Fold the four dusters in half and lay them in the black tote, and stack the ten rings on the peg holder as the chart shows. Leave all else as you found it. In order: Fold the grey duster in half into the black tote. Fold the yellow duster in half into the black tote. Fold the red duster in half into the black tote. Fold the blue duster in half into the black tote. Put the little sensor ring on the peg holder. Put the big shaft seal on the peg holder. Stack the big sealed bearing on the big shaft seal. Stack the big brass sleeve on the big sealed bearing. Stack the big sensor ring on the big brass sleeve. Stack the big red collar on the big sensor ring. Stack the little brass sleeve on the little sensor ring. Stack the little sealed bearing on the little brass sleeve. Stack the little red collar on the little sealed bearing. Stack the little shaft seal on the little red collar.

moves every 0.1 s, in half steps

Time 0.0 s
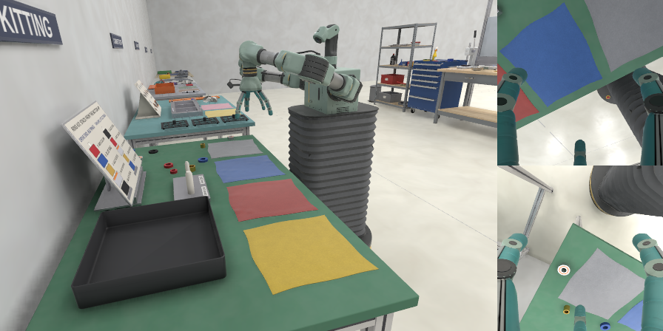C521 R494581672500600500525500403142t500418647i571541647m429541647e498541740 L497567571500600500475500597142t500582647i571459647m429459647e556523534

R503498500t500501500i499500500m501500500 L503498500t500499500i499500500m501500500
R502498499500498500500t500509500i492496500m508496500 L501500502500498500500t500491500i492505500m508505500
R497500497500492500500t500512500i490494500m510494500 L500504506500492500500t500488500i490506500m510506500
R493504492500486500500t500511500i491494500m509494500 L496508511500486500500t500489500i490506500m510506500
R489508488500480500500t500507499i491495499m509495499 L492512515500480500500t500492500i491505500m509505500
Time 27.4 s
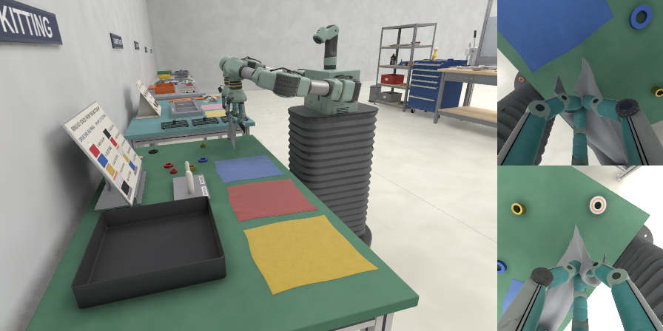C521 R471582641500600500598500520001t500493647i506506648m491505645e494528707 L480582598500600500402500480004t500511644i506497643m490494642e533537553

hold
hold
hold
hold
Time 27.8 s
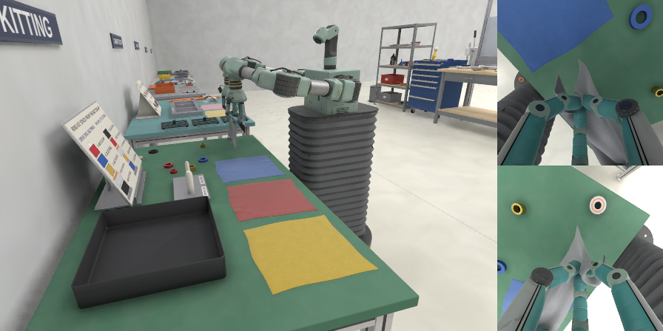C521 R471582641500600500598500520001t500493647i506506648m491505645e494528707 L480582598500600500402500480004t500511644i506497643m490494642e533537553

hold
B500502500
B501507500
B503513500
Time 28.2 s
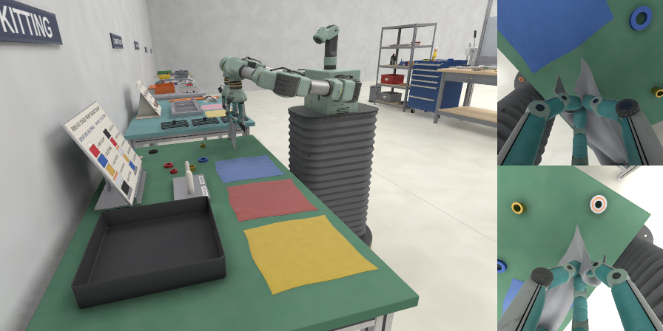C521 R471582640500600499598500520001t500493647i506506648m491505645e494528706 L481582597500600500402500480004t500511644i506497643m490494642e534537552

B504518500
B504524500
B505530500
B507536500
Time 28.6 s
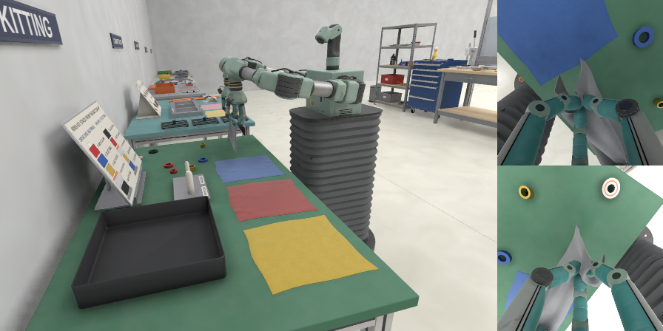C521 R472582628500600500598500520001t500493647i506506648m491505645e495529696 L481582585500600500402500480004t500511644i506497643m490494642e534537542

B508540500
R503498497 B508545500
B509549500
B510554500
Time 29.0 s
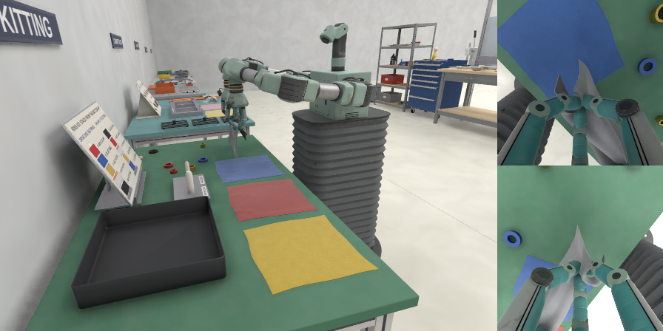C521 R474582608500600500598500520001t500493647i506506648m491505645e496529677 L483582565500600500402500480004t500511644i506497643m490494642e536537523

B511558500
B511561500
B512564500
B513566501
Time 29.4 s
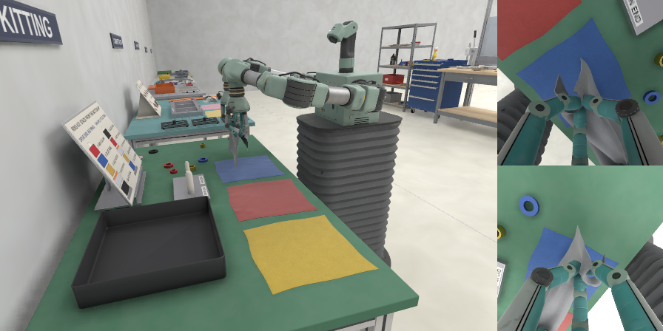C521 R475582580500600500598500520001t500493647i506506648m491505645e498529651 L485582537500600500402500480004t500511644i506497643m490494642e537537496

B513568500
B513570500
B513572500
B513572500
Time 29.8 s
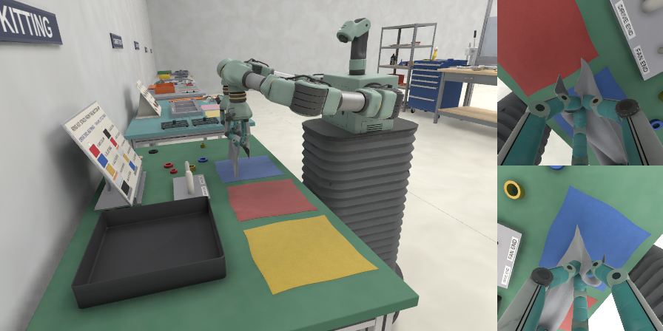C521 R478582549500600500598500520001t500493647i506506648m491505645e500529620 L487583506500600500402500480004t500511644i506497643m490494642e539537466

B513573500
B514572501
B514571500
B513570500
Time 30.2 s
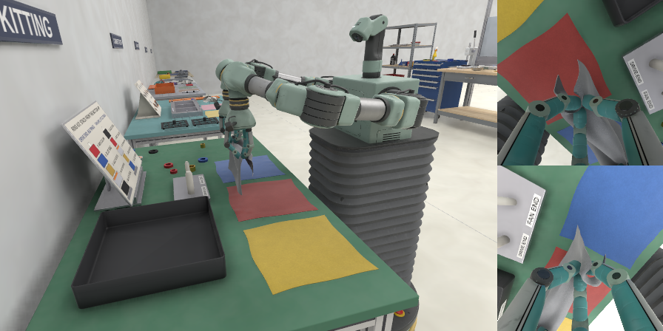C521 R480582517500600500598500520001t500493647i506506648m491505645e502529588 L489583474500600500402500480004t500511644i506497643m490494642e542537434

B513569500
B512567500
B512564500
B511561500
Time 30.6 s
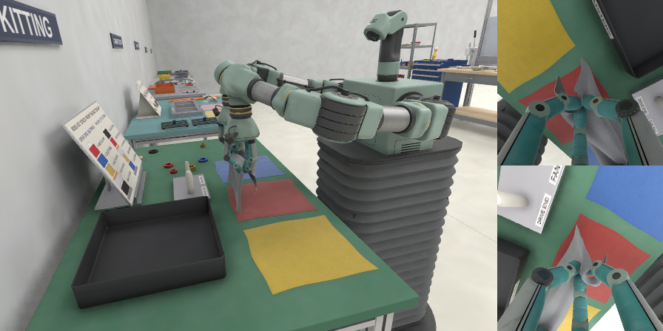C521 R482582488500600500598500520001t500493647i506506648m491505645e504529559 L491582445500600500402500480004t500511644i506497643m490494642e544537405

B511558501
B510554500
B509549500
B508545500
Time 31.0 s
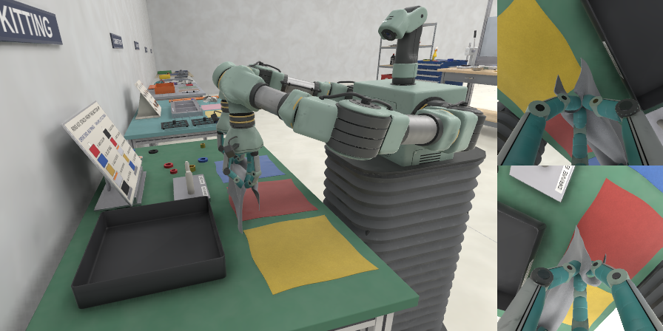C521 R484582465500600500598500520001t500493647i506506648m491505645e506528535 L493583422500600500402500480004t500511644i506497643m490494642e546537381

B508540500
B507535500
B505530500
B504525500
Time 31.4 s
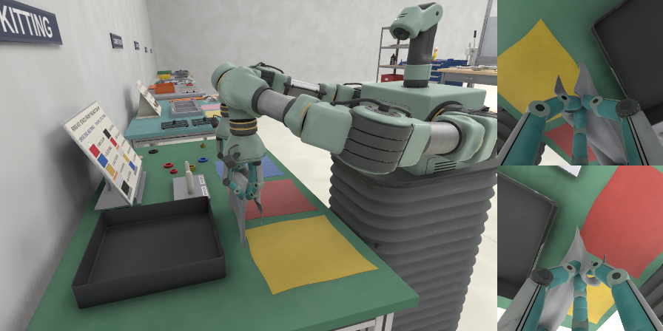C521 R485582451500600500598500520001t500493647i506506648m491505645e507529520 L494583408500600500402500480004t500511644i506497643m490494642e547537365

B504519500
B503513500
B501507500
hold
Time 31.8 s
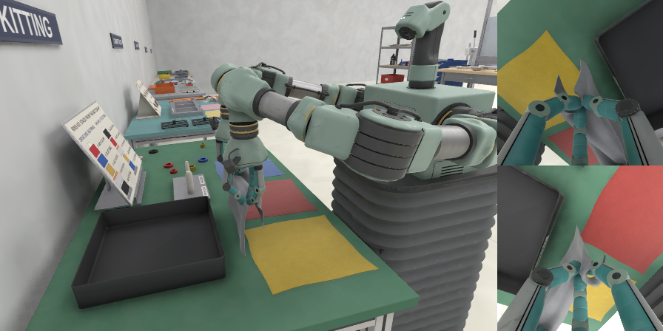C521 R485582446500600500598500520001t500493647i506506648m491505645e508529513 L494583403500600500402500480004t500511644i506497643m490494642e547537359

hold
hold
hold
hold
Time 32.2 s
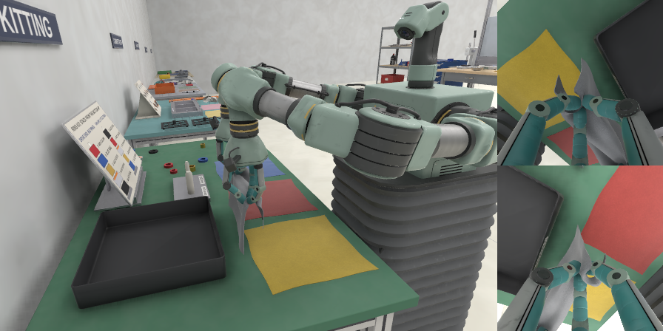C521 R485582446500600500598500520001t500493647i506506648m491505645e508528513 L494582403500600500402500480004t500511644i506497643m490494642e547537359

hold
hold
hold
hold
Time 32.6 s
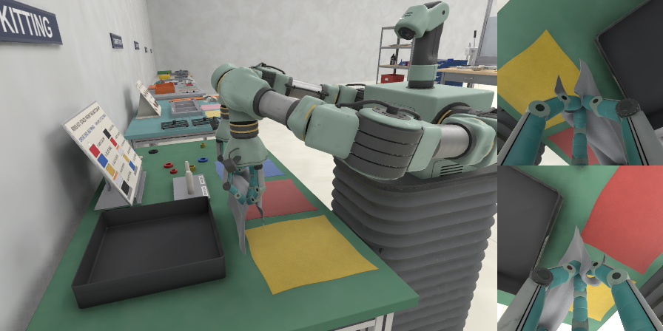C521 R485582446500600500598500520001t500493647i506506648m491505645e508529513 L494583403500600500402500480004t500511644i506497643m490494642e547537359

hold
hold
hold
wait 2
R501490502500500503500 L503490503500500503500
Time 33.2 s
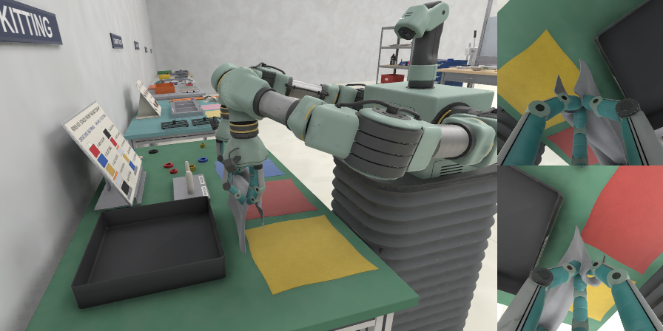C521 R485582446500600500598500520001t500493647i506506648m491505645e508529513 L494583403500600500402500480004t500511644i506497643m490494642e547537359

R498482501500498503500 L500480506498498504500
R494470502500496506500 L498468507498496507500
R491462502498496507500 L494460508498496507500
R483458502496496511500 L487456506498496510500
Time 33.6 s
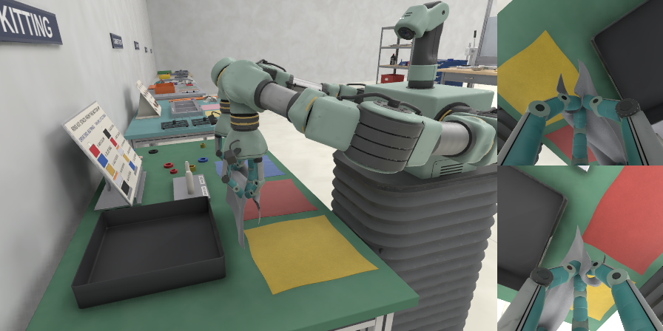C521 R484578446497600499597503522001t500493647i506506648m491505645e509526513 L493578404497600499402497478004t500511644i506497643m490494642e547534360

R473458500496496514500 L477456504496496514500
R460464497496496517500 L466464501496496517500
R454472493496498520500 L456472496496498520500
R443482489496500520500 L445482489494498521500
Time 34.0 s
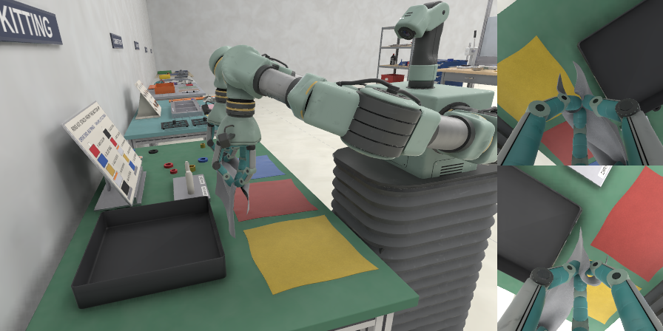C521 R476571446487599496596513524001t500493647i506506648m491505645e510522513 L487571404487599497404487476004t500511644i506497643m490494642e547530362

R436490484496500522500 L437490486496500522500
R432494483496500522500 L432494483496500522500
R432496483494500524500 L432496483496500522500
R432496483494500524500 L432496483493500522500
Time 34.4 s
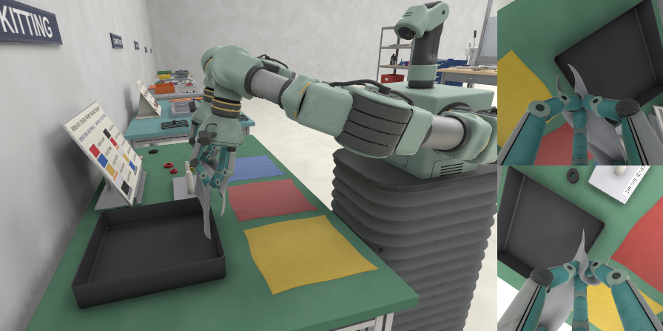C521 R463570442474596494593527523001t500494647i506506648m491506645e510523509 L474570401474596494407473476004t500511644i506497643m490494642e545531365

R432496483493500522500 L433496484493500522500
R432496483493500522500 L432496483494500524500
R432496483494500524500 L432496483494500524500
R435498483494500524500 L433498484494500524500
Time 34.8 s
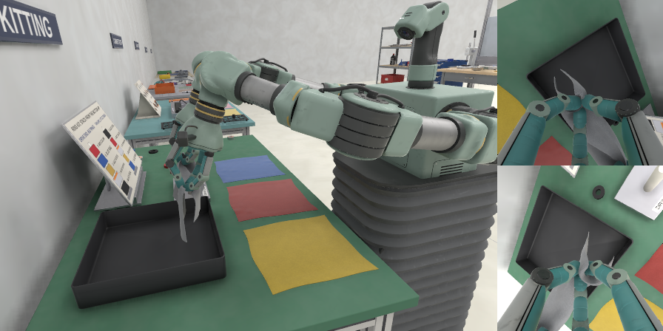C521 R449570439461591490589541522001t500494647i506506648m491506645e509526505 L460570398461591490411460478004t500511644i506497643m490494642e543533369

R437502483496500522500 L436500484494500524500
R440504486494500521500 L442504485494500521500
R443508486494500521500 L444508485494500521500
R447512488494500521500 L447512485496500520500
